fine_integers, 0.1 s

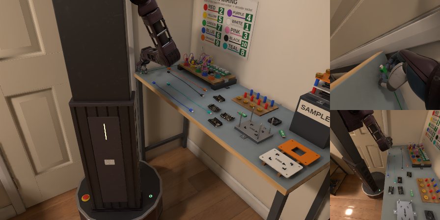R 429 -149 799, 24 -24 -94, 72 70 0, 3, tips 15 27 90, 16 49 90, 5 37 60, -8 33 54, -18 33 48. Base. Camera -1053 -221 1446, 85 -4 -53, -4 -100 1
42880,-14910,79872,10951,25932,-1919,298,1457,2743,8979,1573,4927,9043,550,3674,5965,-837,3340,5377,-1754,3259,4832,0,0,0

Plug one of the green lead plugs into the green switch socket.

42898,-14903,79852,10946,25925,-1920,4,1557,3543,8579,1673,4127,8743,550,3674,5665,-839,3339,5179,-1655,3259,4632,4,-3,3
